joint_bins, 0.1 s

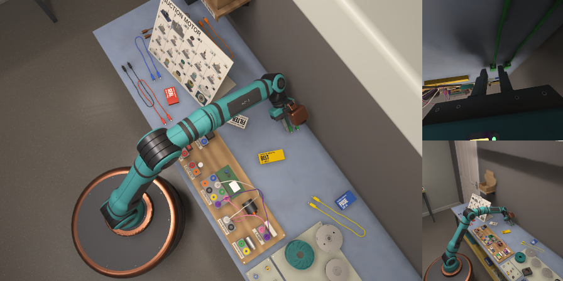R joints 19 30 82 -53 78 110, 814 -446 21, -29 -72 -62, 93 -38 0, 24. Base. Camera 328 -370 1268, 18 14 -97, 57 -82 -1

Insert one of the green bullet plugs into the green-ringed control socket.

128 128 128 128 128 128 55 128 128 128
